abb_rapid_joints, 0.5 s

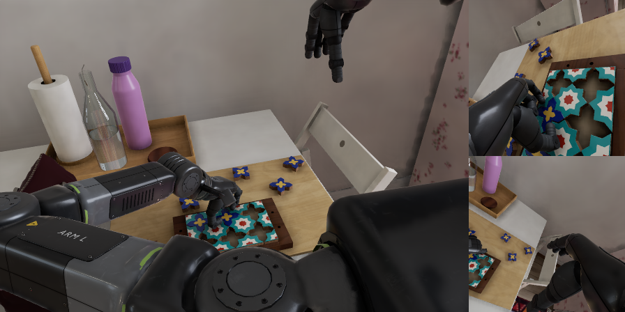R joints 130 14 -77 97 -93 102 -98, 437 22 409, 0 0 -100, 100 0 0, 96, tips 15 -12 123, 21 106 124, 4 106 125, -13 107 122, -28 104 102. L joints 91 61 -104 109 75 -35 9, 489 210 33, 1 -1 -100, -71 70 -1, 23, tips 17 -21 107, 16 -73 108, 6 -44 67, -10 -42 59, -22 -40 53. Torso joints 206. Base. Camera -105 247 621, 82 -9 -57, -15 -99 -6
T_ROB_R: MoveAbsJ [129.6,14.2,-77.3,97.0,-93.4,102.0,-98.2], vmax, fine, tool0;
T_ROB_R: g_MoveTo 96.0;
T_ROB_R: Set_thumb [14.9,-12.1,123.1];
T_ROB_R: Set_index [21.1,105.6,124.2];
T_ROB_R: Set_middle [3.9,106.3,125.3];
T_ROB_R: Set_ring [-12.5,106.7,121.6];
T_ROB_R: Set_little [-28.1,104.4,102.2];
T_ROB_L: MoveAbsJ [91.4,61.2,-103.9,109.0,75.3,-35.4,8.5], vmax, fine, tool0;
T_ROB_L: g_MoveTo 22.9;
T_ROB_L: Set_thumb [16.9,-20.6,106.6];
T_ROB_L: Set_index [16.4,-73.2,108.1];
T_ROB_L: Set_middle [6.1,-43.7,67.1];
T_ROB_L: Set_ring [-9.8,-42.1,58.8];
T_ROB_L: Set_little [-22.0,-40.4,53.4];
Set_torso [205.8];
Set_base [0.0,0.0,0.0];

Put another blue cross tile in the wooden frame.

T_ROB_L: MoveAbsJ [92.1,60.3,-102.7,109.2,71.7,-37.7,15.8], vmax, fine, tool0;
T_ROB_L: g_MoveTo 23.3;
T_ROB_L: Set_thumb [16.6,-20.3,106.6];
T_ROB_L: Set_index [16.0,-73.2,108.1];
T_ROB_L: Set_middle [6.1,-43.7,73.1];
T_ROB_L: Set_ring [-9.7,-40.9,64.4];
T_ROB_L: Set_little [-20.8,-39.0,58.2];
